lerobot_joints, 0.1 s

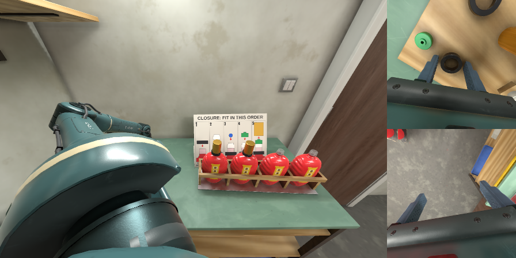R joints -22 125 34 115 -58 83 -140, 377 -299 343, 0 0 -100, 0 100 0, 110. L joints 82 106 -122 79 -78 53 -126, 173 676 23, 0 0 -100, -100 7 0, 52. Torso joints 437. Base. Head 56 32. Camera 79 74 586, 47 70 -54, 83 -56 0
{"right_j1.pos": -22.3, "right_j2.pos": 125.0, "right_j3.pos": 33.9, "right_j4.pos": 114.9, "right_j5.pos": -58.0, "right_j6.pos": 82.8, "right_j7.pos": -140.1, "right_grip.pos": 100, "left_j1.pos": 82.3, "left_j2.pos": 105.9, "left_j3.pos": -121.6, "left_j4.pos": 78.5, "left_j5.pos": -78.5, "left_j6.pos": 52.7, "left_j7.pos": -125.8, "left_grip.pos": 47, "t1.pos": 437.1, "forward.pos": 0.0, "left.pos": 0.0, "turn_left.pos": 0.0, "pan.pos": 56.0, "tilt.pos": 32.4}

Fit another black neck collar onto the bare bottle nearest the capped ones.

{"right_j1.pos": -22.3, "right_j2.pos": 125.0, "right_j3.pos": 33.9, "right_j4.pos": 114.9, "right_j5.pos": -58.0, "right_j6.pos": 82.8, "right_j7.pos": -140.1, "right_grip.pos": 100, "left_j1.pos": 82.3, "left_j2.pos": 105.9, "left_j3.pos": -121.6, "left_j4.pos": 78.5, "left_j5.pos": -78.5, "left_j6.pos": 52.7, "left_j7.pos": -125.8, "left_grip.pos": 33, "t1.pos": 437.1, "forward.pos": -0.1, "left.pos": 0.1, "turn_left.pos": 0.0, "pan.pos": 55.9, "tilt.pos": 32.5}
